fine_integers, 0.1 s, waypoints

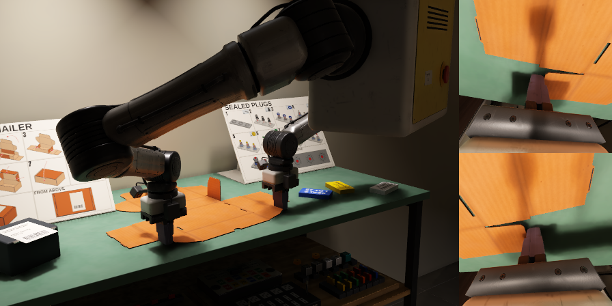R 344 -211 20, 0 -1 -100, -29 -96 1, 0. L 451 149 20, 0 0 -100, -29 -96 0, 0. Base. Camera -285 900 442, 57 -79 -21, -81 -58 -2
34351,-21096,1973,30990,-4510,29,0,45129,14945,2045,-31070,4532,48,0,0,0,0

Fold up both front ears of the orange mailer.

34397,-20817,1373,30820,-4459,-13,4,45083,14666,1445,-31078,4529,11,0,-17,14,-3
